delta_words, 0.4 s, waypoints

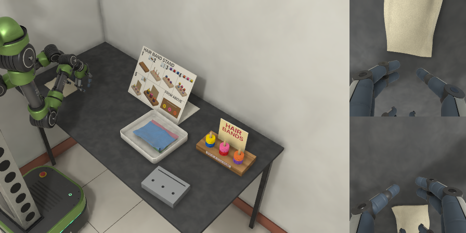R -523 1331 1657, 0 100 0, -60 1 -80, 29, tips 0 -24 146, 12 22 147, -12 23 147. L -621 1331 1730, 1 100 1, 59 -1 80, 30, tips 0 24 145, 12 -23 146, -12 -23 147. Base. Camera 2214, 0 69 73, 100 0 0

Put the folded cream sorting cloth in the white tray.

R right 1 tipaway 0t500500500i500499500m500500500 L right 1 tipaway 0 close 1t500500500i500500500m500500500 B499563508
